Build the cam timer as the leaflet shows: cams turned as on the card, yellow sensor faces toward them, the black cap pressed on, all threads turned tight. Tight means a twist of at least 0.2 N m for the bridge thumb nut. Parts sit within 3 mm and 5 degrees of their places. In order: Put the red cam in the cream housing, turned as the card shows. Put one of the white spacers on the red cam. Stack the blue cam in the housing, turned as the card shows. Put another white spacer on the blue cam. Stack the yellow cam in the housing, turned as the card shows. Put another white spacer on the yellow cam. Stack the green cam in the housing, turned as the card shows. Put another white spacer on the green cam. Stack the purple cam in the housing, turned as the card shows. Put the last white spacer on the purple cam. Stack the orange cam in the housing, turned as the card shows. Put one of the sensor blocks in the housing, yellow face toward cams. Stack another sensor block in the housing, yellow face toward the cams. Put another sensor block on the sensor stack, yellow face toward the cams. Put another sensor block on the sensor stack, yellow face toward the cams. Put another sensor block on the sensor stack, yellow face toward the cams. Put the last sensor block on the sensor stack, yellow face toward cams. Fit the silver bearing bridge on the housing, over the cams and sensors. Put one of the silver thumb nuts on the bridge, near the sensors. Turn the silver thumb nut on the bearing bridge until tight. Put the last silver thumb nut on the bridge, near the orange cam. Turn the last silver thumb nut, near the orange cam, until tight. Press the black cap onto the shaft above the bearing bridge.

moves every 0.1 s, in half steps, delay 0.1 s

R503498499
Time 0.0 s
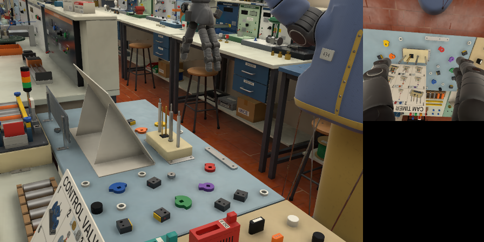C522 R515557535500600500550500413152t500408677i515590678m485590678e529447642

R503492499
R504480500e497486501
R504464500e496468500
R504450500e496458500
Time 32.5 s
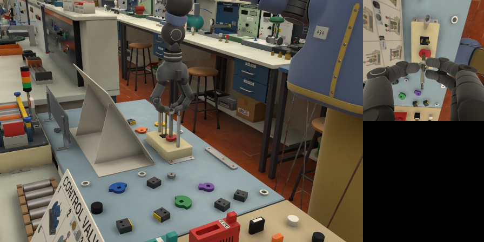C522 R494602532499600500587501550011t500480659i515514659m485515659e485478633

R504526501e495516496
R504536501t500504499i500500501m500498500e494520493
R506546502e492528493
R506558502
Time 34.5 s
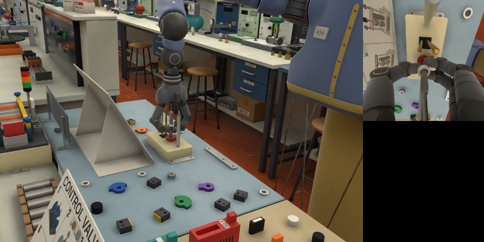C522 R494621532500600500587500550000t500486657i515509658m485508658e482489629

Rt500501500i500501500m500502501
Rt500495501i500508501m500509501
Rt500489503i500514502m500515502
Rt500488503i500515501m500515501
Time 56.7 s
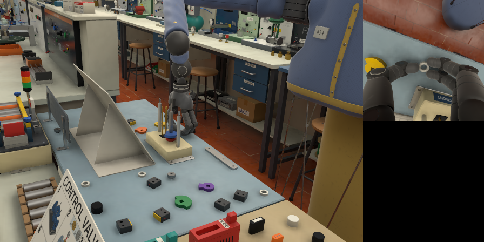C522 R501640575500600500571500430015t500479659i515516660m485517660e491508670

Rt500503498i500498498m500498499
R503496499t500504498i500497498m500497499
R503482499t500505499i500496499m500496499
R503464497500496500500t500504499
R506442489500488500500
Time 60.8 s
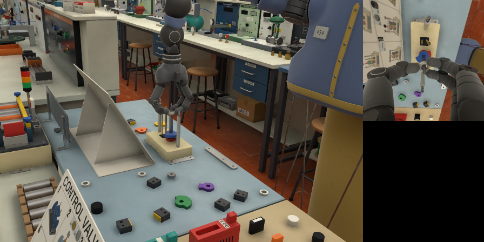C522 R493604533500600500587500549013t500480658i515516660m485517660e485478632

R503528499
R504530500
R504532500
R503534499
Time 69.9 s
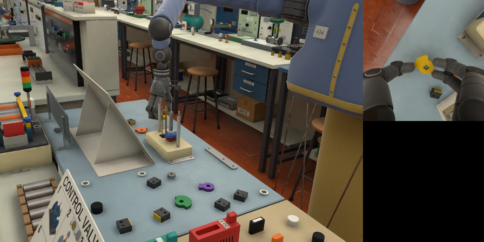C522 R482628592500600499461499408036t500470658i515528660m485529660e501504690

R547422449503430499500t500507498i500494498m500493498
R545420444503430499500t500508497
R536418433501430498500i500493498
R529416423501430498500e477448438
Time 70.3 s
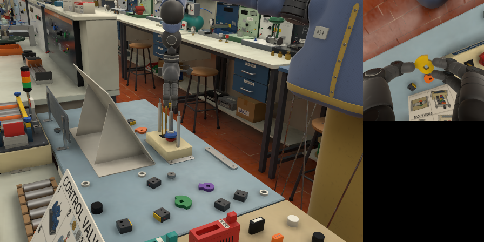C522 R492612582499600500510500400036t500470659i515528660m485529660e499495684

R522418414501432498500e475440424
R516422408501434498500e477442421
R510432401501434498500e477450410
R503446396501434498500e479450404
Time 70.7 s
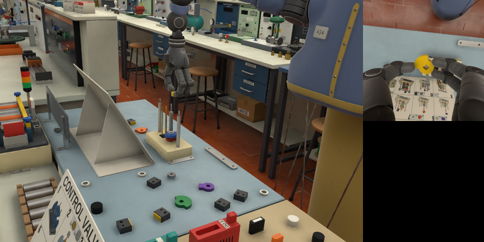C522 R497595564499600500558500418036t500470659i515528660m485529660e494482667

R492466397498442499500e488438401
R484484406498450499500e492450409
R482498425498460499500e491480428
R483510444497472501500
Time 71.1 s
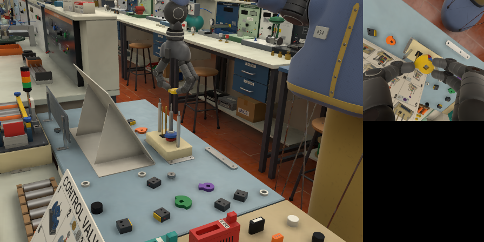C522 R496587545500600501585500448036t500470659i515528660m485529660e490469644

R489518468497484501500
R496518483499492502500
R500510494t500507497i500495498
Rt500506497i500496498m500495498
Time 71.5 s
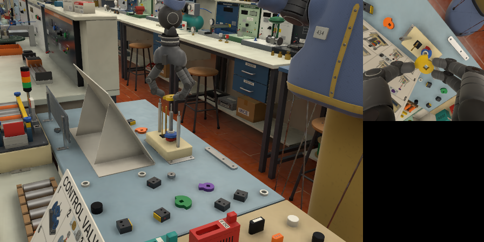C522 R492591534500600501594500465036t500470659i515528660m485529660e488470636

hold
hold
R504502500500494500500
R504508500500490500500
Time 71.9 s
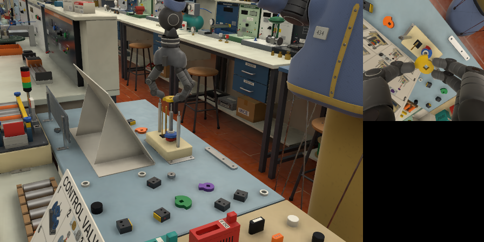C522 R492591534500600500594500465036t500470659i515528660m485529660e488470635

R504508500
R503506499
R503506499
R503508499
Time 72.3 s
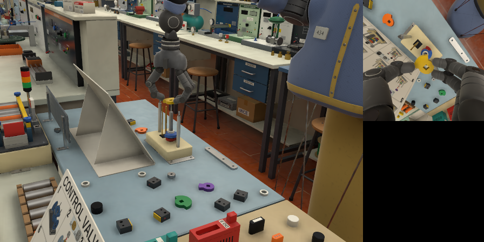C522 R492593534500600500595500469036t500470659i515528660m485529660e488471635

R504516500
R504522501
R502522501
R503516499
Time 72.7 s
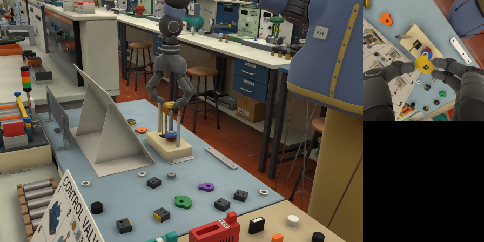C522 R492597534500600500595500469036t500470659i515528660m485529660e487474634

R503512497e496510499
R503510499e498506499
R503508499e497508501
R504510500e497510503
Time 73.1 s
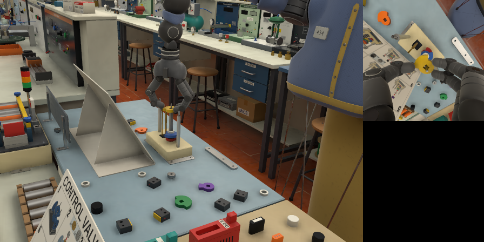C522 R492601534500600500595500469036t500470659i515528660m485529660e486475633

R504518500
R503526499m500494498
R503536499i500496499
R503542499t500506498
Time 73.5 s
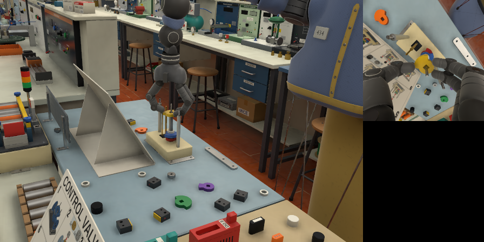C522 R492605534500600500595500469036t500470659i515528660m485529660e485478632

R502546501
R502542501e493524497
R503530499
R503518499t500506497i500495498m500493497
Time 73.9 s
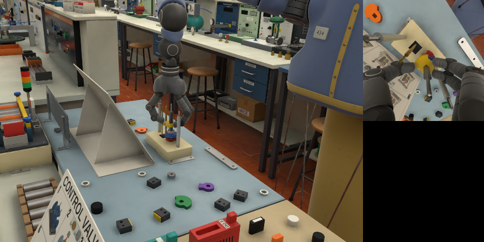C522 R492615534500600500595500469036t500470659i515528660m485530661e484484631

R503510499t500507497i500494498
R503504499i500495498
R502502501
Rt500508497i500494498m500492497
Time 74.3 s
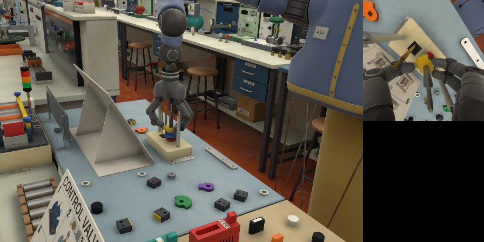C522 R492618534500600500595500469036t500470658i515528660m485529660e483485630

hold
hold
R503498499
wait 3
R503496499
hold
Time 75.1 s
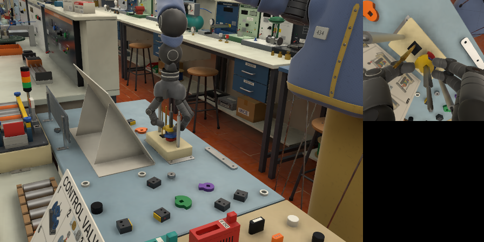C522 R492618534500600500595500469036t500470658i515528660m485529660e483485630

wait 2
R503498499t500506498i500495499m500494498
R503500499t500502499i500499499m500498499
R503502499t500499500i500501500m500501500
Rt500497500i500503500m500503500
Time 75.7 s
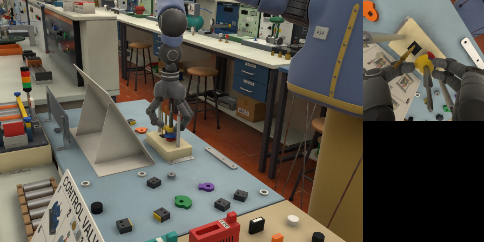C522 R492618534500600500595500469036t500470658i515528660m485529660e483485630

Rt500496500i500504500m500504500
Rt500495501i500506500m500505501
Rt500496501
hold
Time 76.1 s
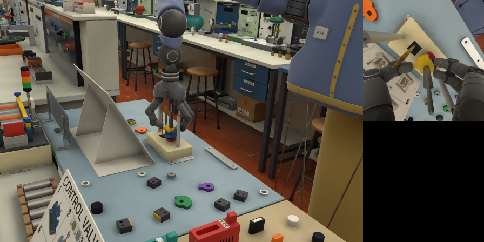C522 R492619534500600500595500469043t500466659i515532660m485533660e483486630

Rm500501500
hold
R502494501
R502480501
R503462499
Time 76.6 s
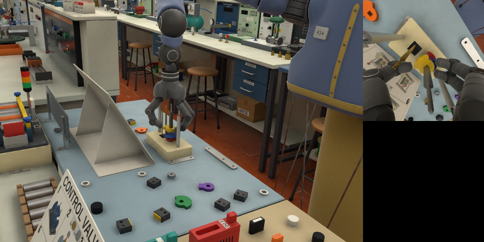C522 R492618534500600500595500469048t500464659i515535660m485535661e483486630

R503438499
R503420497e513458516
R503410499e516450519
R504412495e516452515
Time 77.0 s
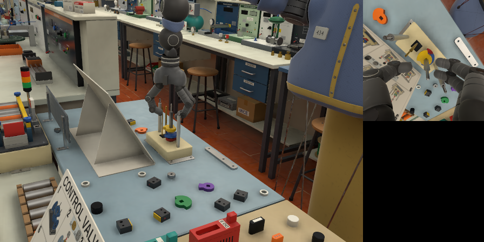C522 R492604534500600500595500469048t500464659i515535660m485535661e485479633

R508426486501498498500
R515450472501496498500
R524482454502494501500
R532508437502492501500
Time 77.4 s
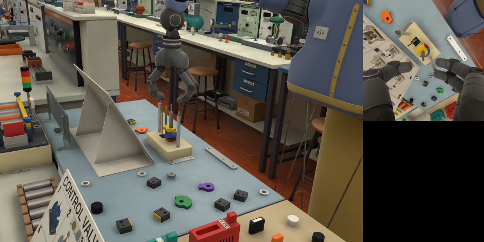C522 R493591531500600499596500471048t500464659i515535660m485535661e488470633

R547528422500492500500e490510413
R561538414500492500500e491516400
R572538412500492500500e493522395
R581536415e496526398
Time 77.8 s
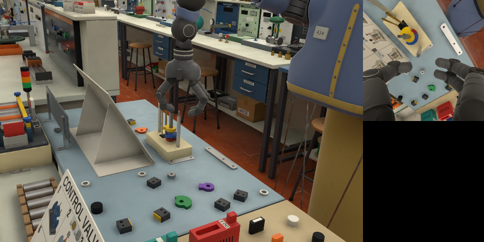C522 R504598513500600501597500477048t500464659i515535660m485535661e486471613

R588536420e502526400
R594540427
R596542434
R595544436498502499500e511538404
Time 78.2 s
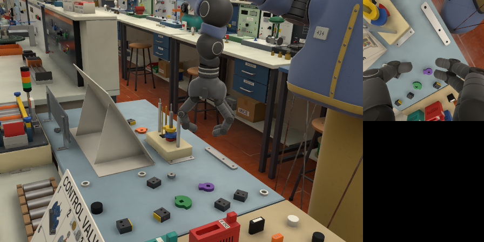C522 R521605498500600501598500478048t500464659i515535660m485535661e487476589

R595544436
R596544434498502499500
R598544434
R595542436497502501500e533538401
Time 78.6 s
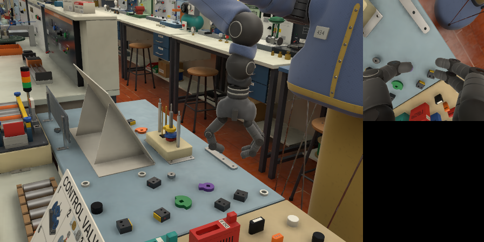C522 R544617482500600501597500477048t500464659i515535660m485535661e491484566

R586538443
R574536451500502500500
R557540464
R537542476498502499500
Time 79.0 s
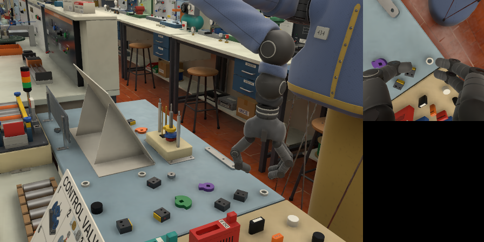C522 R561626470500600501597500475048t500464659i515535660m485535661e499492546

R519534488
R508522495
R504512500
hold
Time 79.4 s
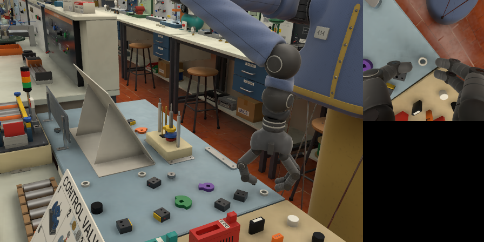C522 R564633467500600500597500475048t500464659i515535660m485535661e501499540

hold
Rt500500499i500499500m500499499
R500500500t500505499i500495500m500495499
R498504499
R497508501t500504500i500495500m500495500
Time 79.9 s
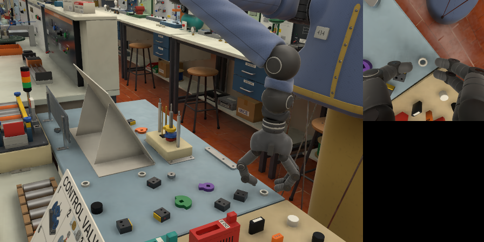C522 R564633467500600500597500475044t500466659i515532660m485533660e501500540

R499510502t500505500i500495500m500495500e501506498
R500512500t500502499i500499499m500499499e501506498
R502512501t500503500i500498500m500497500
R502512501t500501499i500498499m500498499
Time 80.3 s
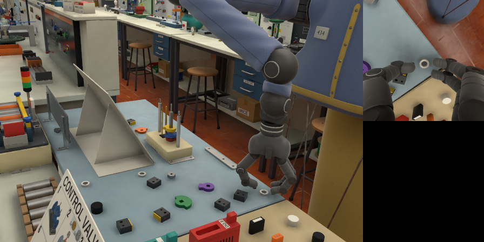C522 R563636468500600500597500475035t500471658i515528660m485528660e501501540

R502512501t500503499i500495499m500496499
R503510499t500499500i500499500m500499500
R503508499t500503499i500497499m500497499
R503506499t500500501i500502501m500501501
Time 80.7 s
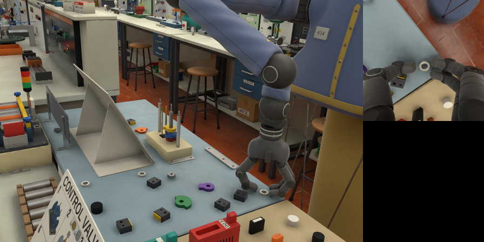C522 R563639468500600500597500475030t500472658i515525659m485526659e501503540

Rt500500501
Ri500502501
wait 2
R502502501
hold
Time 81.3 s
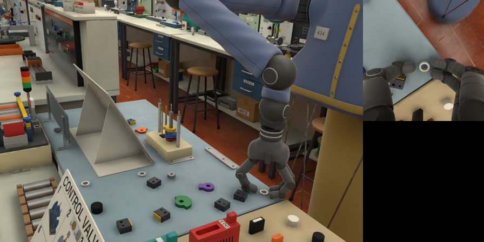C522 R563640468500600500597500475032t500472659i515526660m485526660e501504540

R503502499
hold
hold
Rt500506500i500495500m500495500
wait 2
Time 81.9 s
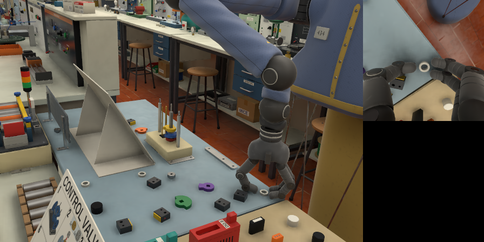C522 R563640468500600500597500475027t500474658i515524660m485524660e501504539

Ri500496500m500496500
Rt500502501i500496501m500496501
R502500501i500496501m500496501
Rt500503501i500496501m500496501
Rt500503500i500495500m500495500
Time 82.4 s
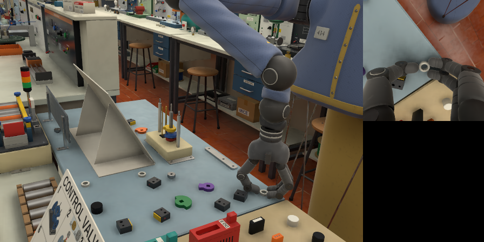C522 R563640468500600500597500475018t500478658i515519660m485519660e501504539

Rt500499500i500495500m500495500
Rt500500499i500499499m500499499
Rt500502499i500499499m500499499
Rt500505497i500498498m500498498
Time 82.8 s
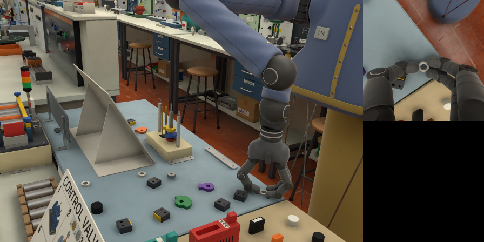C522 R563640468500600500597500475014t500479658i515516660m485516660e501504539

R502492501t500505498
R499478502t500505498i500496498m500496498
R490458509500496500500
R478440524500490500500e487450536
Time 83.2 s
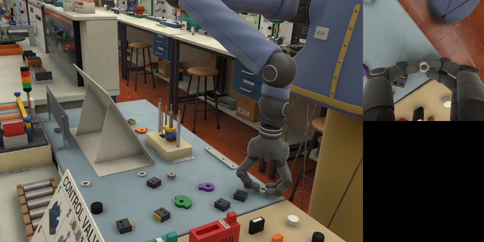C522 R563637468500600500597500475012t500481658i515516660m485516660e500503540

R459430540500484500500
R440430556500478500500
R428432567502476501500
R422430569502474501500e469438604
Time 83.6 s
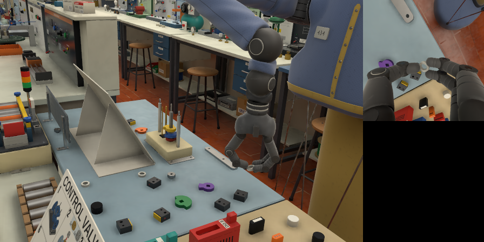C522 R552623478500600499599500488011t500481658i515515659m485515659e495491553

R424430570503474499500e473438610
R426430570503474499500e480442610
R426430570502474501500e486446610
R424428570502474501500e492448612
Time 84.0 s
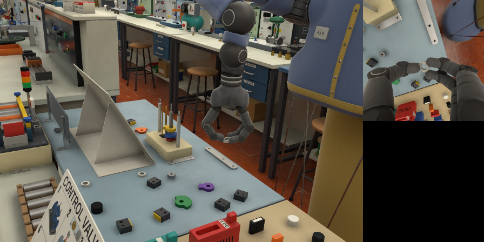C522 R535608494500600499600500508011t500481658i515515659m485515659e490477577

R422430569502474501500e496454612
R422434571502474501500e500458611
R420442575502474501500e503464610
R419448578502474501500e506474609
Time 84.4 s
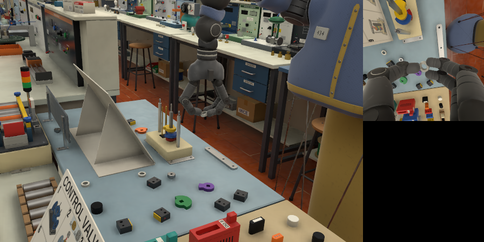C522 R520595508500600499597500525011t500481658i515515659m485515659e489466602

R421462577502476501500e507484601
R425480572502478501500e505498588
R436496561502482501500e503506570
R449512549502488501500e500514551
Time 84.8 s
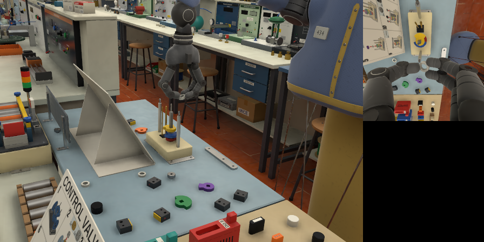C522 R500587526500600499589500545011t500481658i515515659m485515659e490462625

R466518532502492501500
R482520519
R495514507501498503500
R501506503
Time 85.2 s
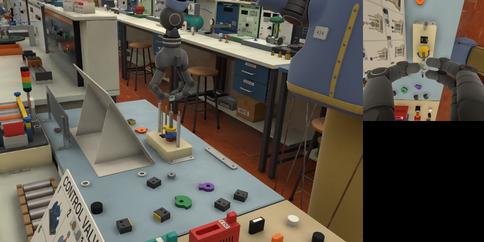C522 R494591532501600500587499549011t500481658i515515659m485515659e490465633

hold
hold
hold
R504502500
R507506498
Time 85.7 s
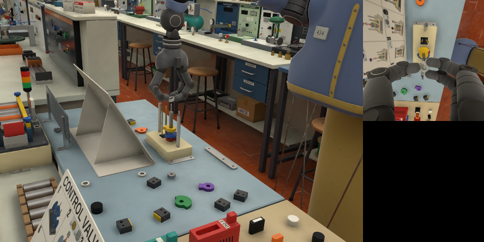C522 R493592533500600500587500549011t500481658i515515659m485515659e490465633

R505508498
R503508499
R503508499
R504508500
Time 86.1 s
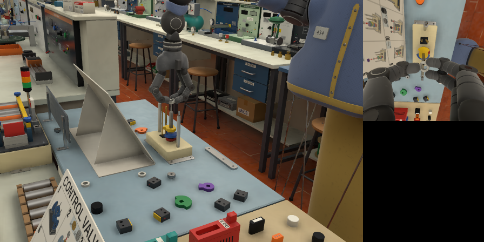C522 R494594533500600500587500549011t500481658i515515659m485515659e489467632

R504514500
R504522500
R503522499
R503518499
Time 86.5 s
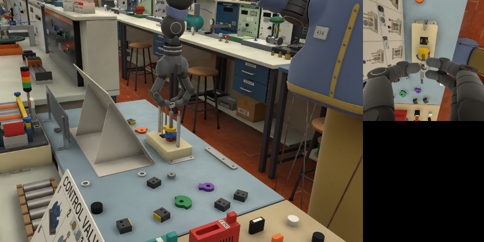C522 R494598533500600500587500549011t500481658i515515659m485515659e488469631

R503512499
R503510499t500505498i500497500m500498500e498506499
R503508499
R504510500
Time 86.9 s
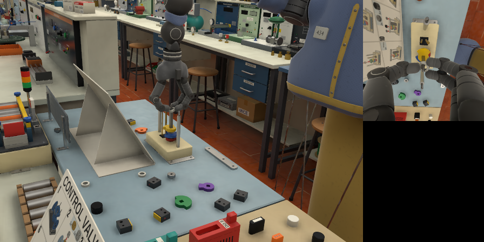C522 R494602533500600500587500549011t500481658i515514659m485515659e487471631

R504518501
R506524502
R506528502
R506536502
